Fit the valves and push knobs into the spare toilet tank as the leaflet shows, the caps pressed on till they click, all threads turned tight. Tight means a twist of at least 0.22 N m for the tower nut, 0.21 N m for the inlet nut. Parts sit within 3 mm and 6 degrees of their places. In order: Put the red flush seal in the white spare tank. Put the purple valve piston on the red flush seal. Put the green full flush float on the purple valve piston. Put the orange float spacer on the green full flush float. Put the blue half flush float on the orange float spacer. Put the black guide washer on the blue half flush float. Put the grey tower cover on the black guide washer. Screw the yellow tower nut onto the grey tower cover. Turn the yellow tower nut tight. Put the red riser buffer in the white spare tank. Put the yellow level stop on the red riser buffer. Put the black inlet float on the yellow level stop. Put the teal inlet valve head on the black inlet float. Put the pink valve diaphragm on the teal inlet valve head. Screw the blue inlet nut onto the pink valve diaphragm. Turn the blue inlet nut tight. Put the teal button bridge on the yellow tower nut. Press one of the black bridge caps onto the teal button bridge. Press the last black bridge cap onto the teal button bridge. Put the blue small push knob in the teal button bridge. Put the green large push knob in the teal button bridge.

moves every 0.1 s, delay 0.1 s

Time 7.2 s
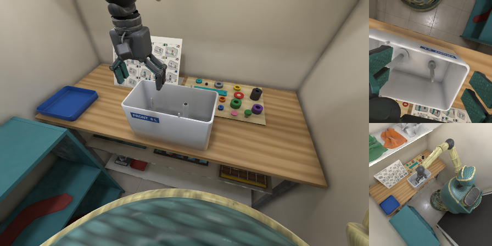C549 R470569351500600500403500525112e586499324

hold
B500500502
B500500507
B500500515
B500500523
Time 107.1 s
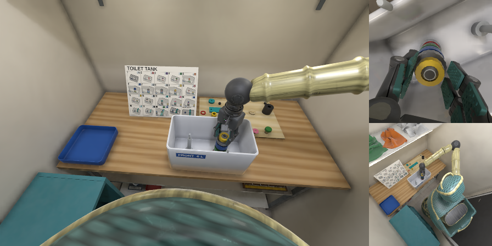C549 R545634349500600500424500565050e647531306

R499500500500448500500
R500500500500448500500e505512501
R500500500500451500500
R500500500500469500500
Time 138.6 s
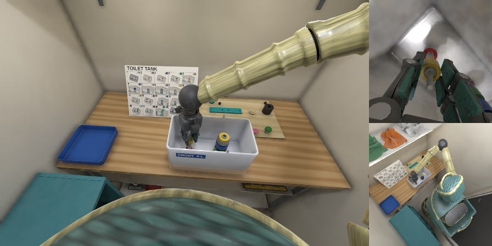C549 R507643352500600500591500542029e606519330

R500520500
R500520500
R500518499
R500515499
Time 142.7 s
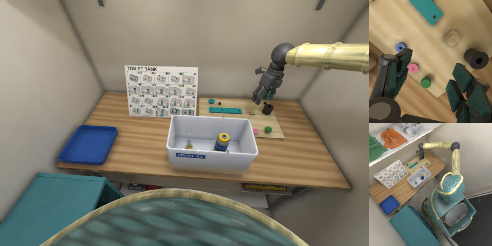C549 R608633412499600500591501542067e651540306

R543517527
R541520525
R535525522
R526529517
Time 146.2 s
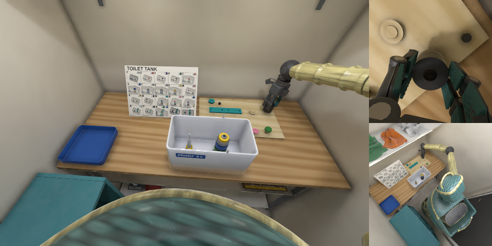C549 R632654427500600501591500542051e649556314

R483454490
R473459484
R463467479
R457473476499500500500
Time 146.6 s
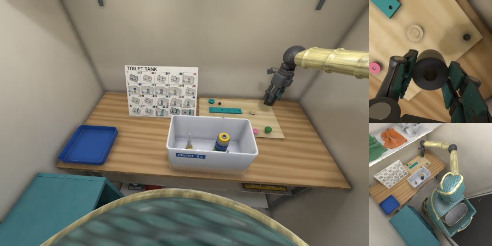C549 R623637422500600501591500542051e650547310

R455478474
R455480473
R455481473
R454481473
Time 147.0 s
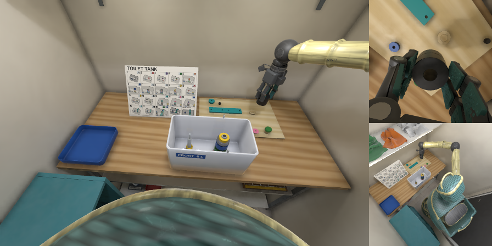C549 R602627409501600501591499542051e651535304

R454481474
R454481474e495485496
R454481473e494486498
R454481473
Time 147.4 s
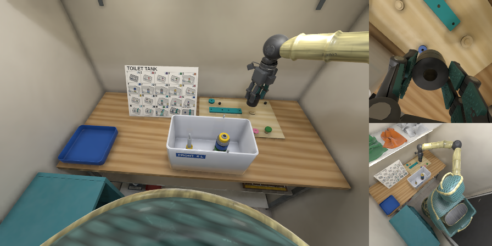C549 R583618397501600501591499542051e649527302

R454483473
R452485473
R452489473
R452492472
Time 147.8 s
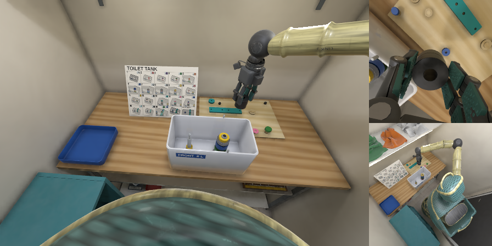C549 R563612386501600500591499542051e643520303

R451495472
R451497472
R451499472
R452500472
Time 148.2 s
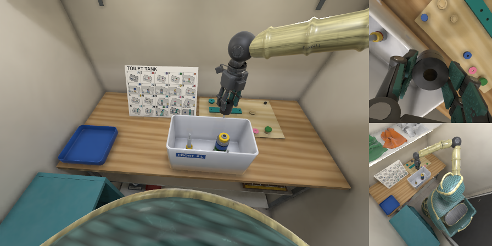C549 R543611373501600500591499542051e634513307

R452500472
R452500472
R451500472500500501500
R452501472
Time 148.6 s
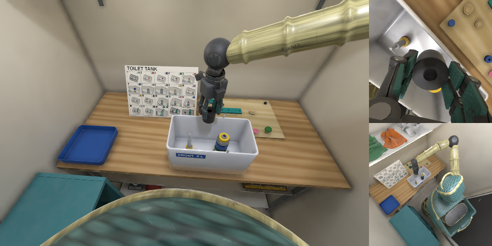C549 R525611362501600500591499542051e625509311

R458508475
R466515480
R479519489
R491518495
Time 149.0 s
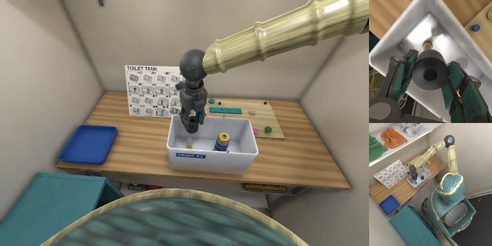C549 R508616352501600500591499542051e610506319

R498511498
hold
hold
R500500500
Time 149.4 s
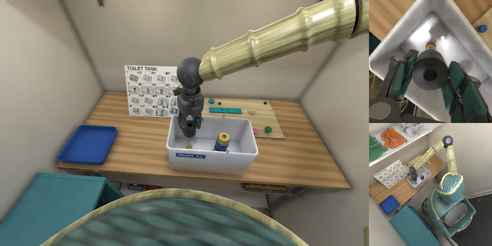C549 R507619352500600500591500542051e609507320

hold
hold
hold
R501500500
hold
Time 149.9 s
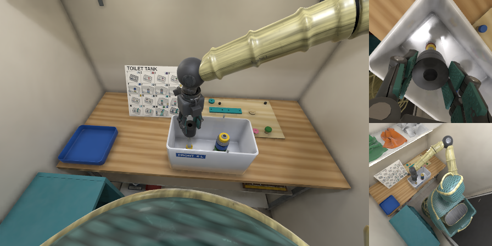C549 R507619352500600500591500542051e609507320

hold
hold
hold
R499505500
R499511501
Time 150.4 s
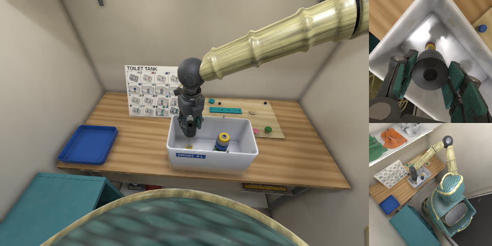C549 R507619352500600500591500542051e610507320

R500514501
R500516500
R500518499e498510508
R499520499e497511509
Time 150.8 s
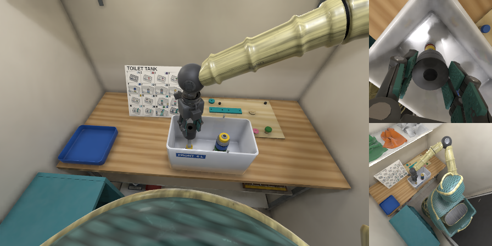C549 R507626352500600500591500542051e608511323

R500521500
R500521500
R500521500
R500521500
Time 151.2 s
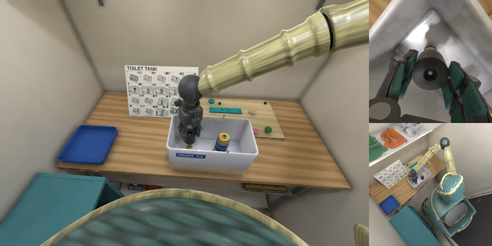C549 R507635352500600500591500542051e606515327

R500521500
R500520500
R500518500
R500516499
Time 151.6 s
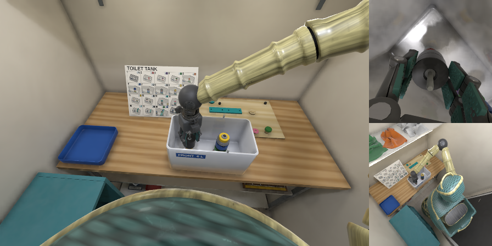C549 R507644352500600500591500542051e604519330

R500510499
hold
hold
R500500500
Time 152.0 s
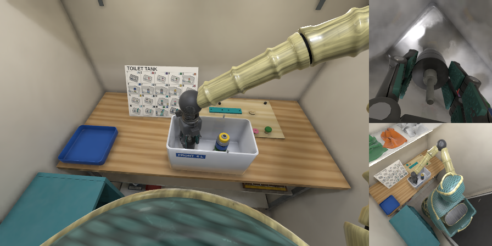C549 R507647352500600500591500542051e604520331

hold
hold
hold
hold
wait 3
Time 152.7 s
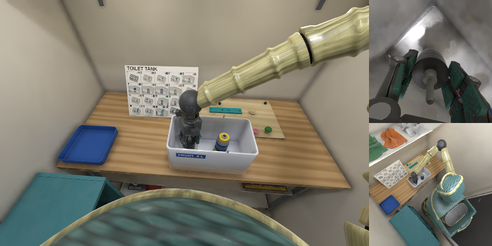C549 R507647352500600500591500542051e604520331

R500500500500500500513
hold
hold
hold
R499497500
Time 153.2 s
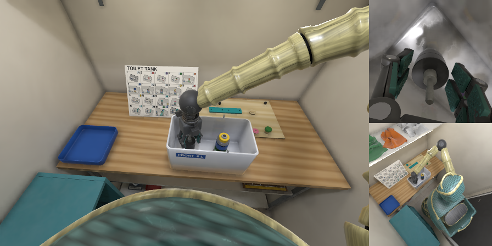C549 R507647352500600500591500542064e604520331

R499487500
R500474500
R500461500
R500454502500499500500
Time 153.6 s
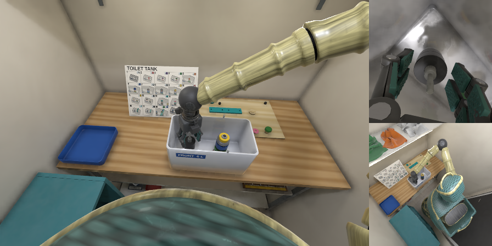C549 R507640352500600500591500542064e606515327

R503452510500495500500
R508458521500491500491
R514473534499489499500
R518488545499487499500
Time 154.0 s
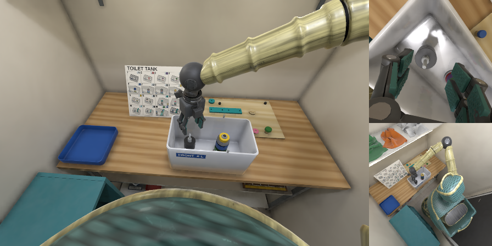C549 R510621358500600501587500550057e612511322

R520498550500486500500
R520502550500486500500
R520503549500487500500
R520506549501487500500
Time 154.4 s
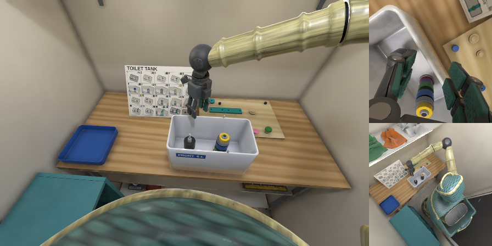C549 R517619376500600499576501565055e616518323

R520511550501486500500
R520515549501486499500
R519518548501487499500
R518520546501487499500
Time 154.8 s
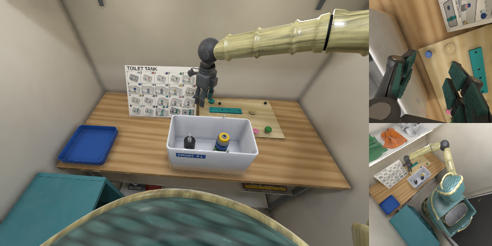C549 R526624400500600499560501580055e616531330

R518521546501486500500
R518522546501486500500
R518522546501486500500
R518522546501486499500
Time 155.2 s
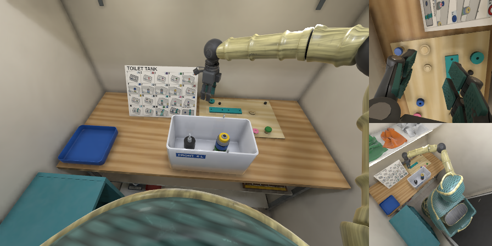C549 R534632420500600499542501591055e612543336

R518522546501486499500
R518524546501487499500
R517527544501487500500
R515531540501487500500
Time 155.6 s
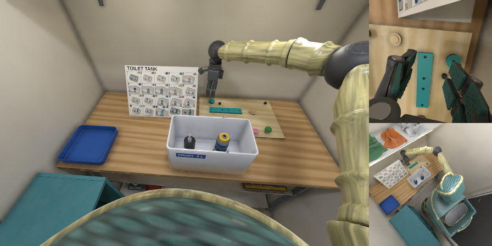C549 R541641437500600499526501597055e607553342

R512535530501489499500
R508536521502493499500
R503531511
R501523504
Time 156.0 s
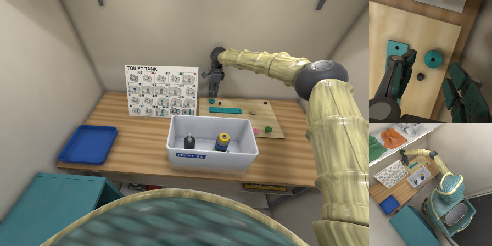C549 R547656451500600499510501599055e598569347

R500513501501499500500
hold
hold
hold
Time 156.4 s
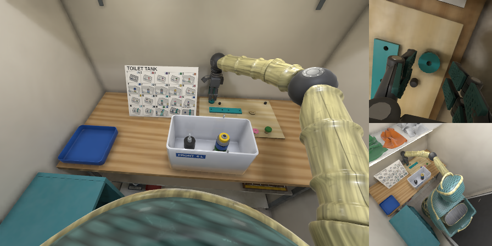C549 R547661452500600500509500600055e597571347

hold
R499509499
R499517498
R500521498
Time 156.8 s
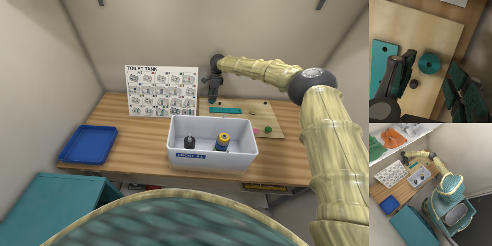C549 R547665452500600500509500600055e597573348

R500519499
R500512499
R500505499
hold
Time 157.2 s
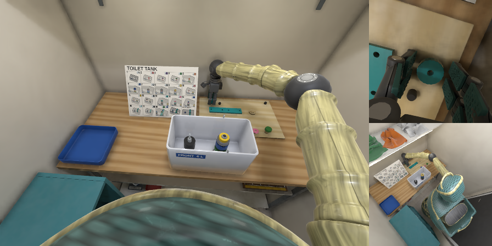C549 R547670451500600500509500600055e597576348

R500501500
R500500500500500499474
R499500500
R499499500500500500500
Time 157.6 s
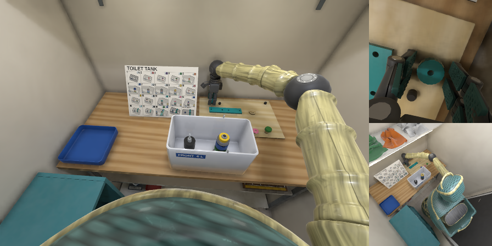C549 R547670451500600500509500600041e596576348

hold
R500498500
R500489500
R500478499
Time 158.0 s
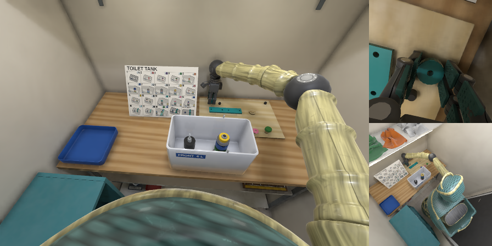C549 R547670451500600500509500600039e596576348

R499466498500502500500
R498458495500504500500
R494456486500507500500
R491457475499511500500
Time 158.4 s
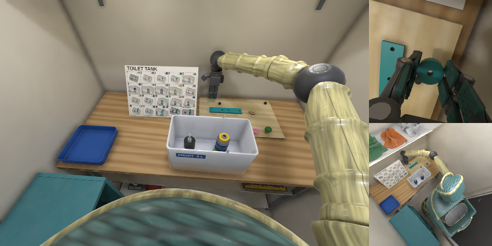C549 R546655450500600501513499599039e599568346

R488463466499513500500
R485470460499513501500
R484476456499513501500
R484478455499513500500
